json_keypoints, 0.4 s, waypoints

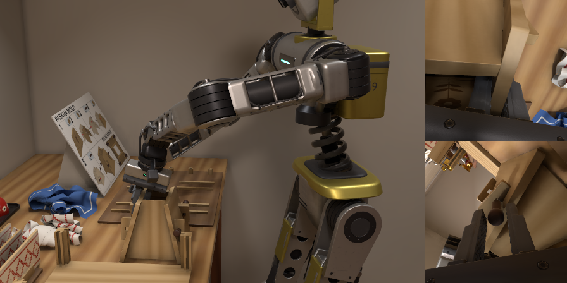R 479 -109 834, 27 93 -27, -63 -4 -78, 24. L 485 -5 849, 26 -7 -96, 93 -24 27, 11. Base. Camera 524 1277 1388, -17 -95 -27, -98 17 0
{"right": {"points": [446.9, -219.7, 866.5, 492.8, -107.7, 851.5, 465.3, -109.6, 817.4]}, "left": {"points": [454.2, 3.5, 965.0, 499.3, -8.7, 853.5, 470.6, -1.4, 845.3]}, "base": [0.0, 0.0, 0.000]}

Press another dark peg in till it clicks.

{"right": {"points": [443.5, -244.3, 872.1, 486.7, -131.1, 857.9, 459.0, -133.4, 823.9]}, "left": {"points": [454.6, 3.1, 963.2, 494.3, -7.7, 850.1, 475.7, -2.9, 844.8]}, "base": [-0.1, -0.1, 0.000]}
